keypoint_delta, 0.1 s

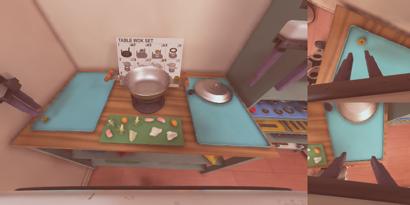R 380 227 272, 0 100 0, 96 0 -27, 74. L -555 392 282, 2 100 1, -48 0 88, 35. Base. Head 0 50. Camera 494, 0 77 64, 100 0 0

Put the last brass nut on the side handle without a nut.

R500499501 L476514501498500500497501500 B500500500
